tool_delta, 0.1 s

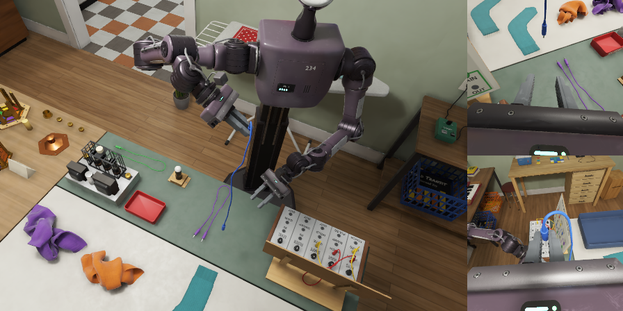R 79 642 565, 78 51 -36, -43 1 -91, 10. L 160 1061 574, -67 58 -47, -58 0 82, 34. Base. Camera 1277, 5 80 59, 100 -7 0

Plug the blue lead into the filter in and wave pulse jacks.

R502499499499500499490 L501501500499500500500 B500500500
